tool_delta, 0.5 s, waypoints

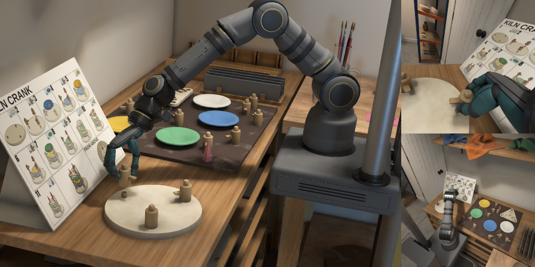R -137 651 1291, 15 91 -38, -93 0 -36, 21, tips 14 22 104, 17 56 105, 3 56 105. Base. Camera 1589, 2 39 92, 100 -6 0

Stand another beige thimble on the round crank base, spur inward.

R500503504499499500485t501515496i500489497m501495498 B500500500
